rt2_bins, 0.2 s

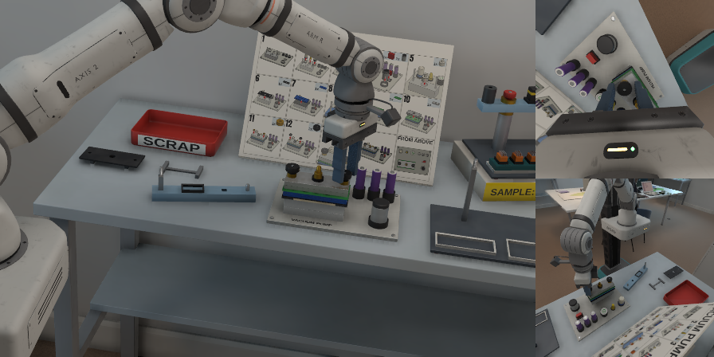R 446 -572 104, 0 -1 -100, -81 58 -1, 35. Base. Camera -1063 -479 863, 89 3 -46, 7 -99 7

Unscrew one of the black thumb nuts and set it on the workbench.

0 128 129 128 128 126 38 174 128 128 128
